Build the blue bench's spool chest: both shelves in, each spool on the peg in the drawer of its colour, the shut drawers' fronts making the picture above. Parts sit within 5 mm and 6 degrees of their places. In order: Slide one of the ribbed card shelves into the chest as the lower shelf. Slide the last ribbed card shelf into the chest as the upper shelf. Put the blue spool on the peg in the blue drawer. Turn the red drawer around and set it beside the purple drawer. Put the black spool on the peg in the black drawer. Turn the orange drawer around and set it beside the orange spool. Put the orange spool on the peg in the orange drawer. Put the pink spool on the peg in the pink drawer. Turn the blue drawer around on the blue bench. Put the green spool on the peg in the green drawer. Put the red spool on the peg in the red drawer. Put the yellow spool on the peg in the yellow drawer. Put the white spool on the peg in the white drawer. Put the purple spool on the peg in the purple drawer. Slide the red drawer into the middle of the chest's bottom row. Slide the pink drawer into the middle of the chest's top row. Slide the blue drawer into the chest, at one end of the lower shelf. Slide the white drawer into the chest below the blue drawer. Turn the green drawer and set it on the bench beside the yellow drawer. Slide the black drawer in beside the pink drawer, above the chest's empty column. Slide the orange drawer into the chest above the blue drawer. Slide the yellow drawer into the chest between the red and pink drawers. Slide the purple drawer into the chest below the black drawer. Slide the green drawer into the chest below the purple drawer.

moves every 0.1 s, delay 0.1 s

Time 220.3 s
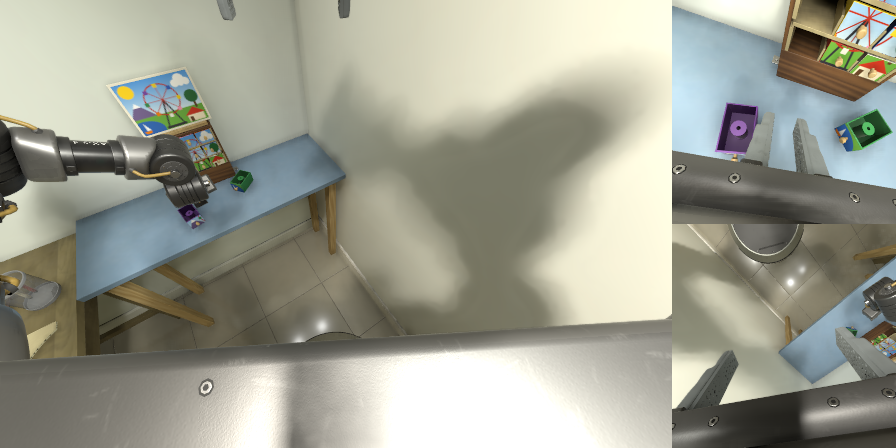C557 R492520332500600500400500495110e541465274 L394637370455570556578499563023e381549313

L502518462500495501500e513511510
L501513472500496500500e513504509
L501508483499497500500e510502507
L500504492e505500505
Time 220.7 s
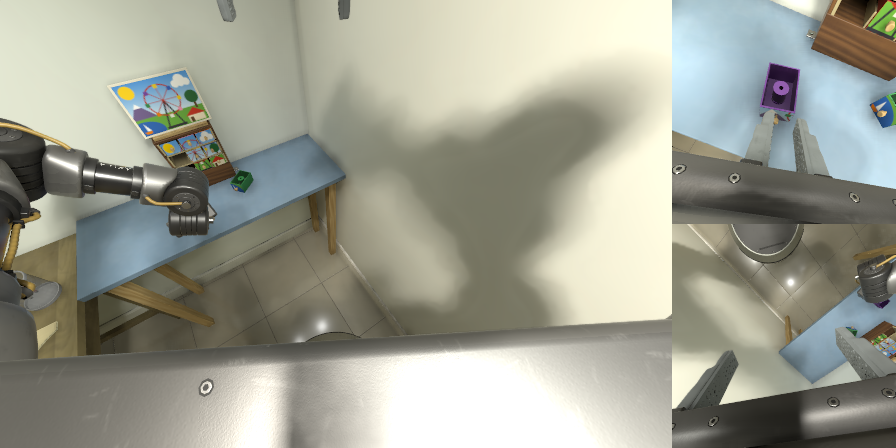C557 R492520332500600500400500495110e541465274 L395645354452570552573499568023e385553315

hold
hold
hold
L499505502
